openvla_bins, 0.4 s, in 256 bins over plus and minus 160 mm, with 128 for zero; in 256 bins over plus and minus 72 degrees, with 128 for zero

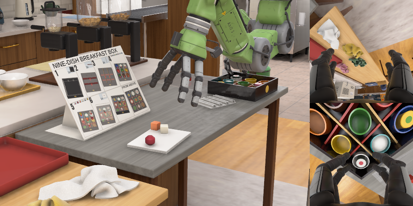R 402 -156 2513, 0 96 29, -99 5 -15, 52, tips 18 -34 147, 18 34 146, -18 37 147, -18 -37 147. L 44 -27 1223, -34 94 11, 43 25 -87, 126, tips 18 74 147, 18 -74 147, -18 -74 147, -18 74 147. Base. Camera 642, 0 -96 -28

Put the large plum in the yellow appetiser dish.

95 115 79 128 115 124 105 128 128 128 128 128 128 128 126 128 128 129 128 128 128 128 128 128 128 255 128 128 128 128 128 128 128 128 128 128 128 128 128 128 128
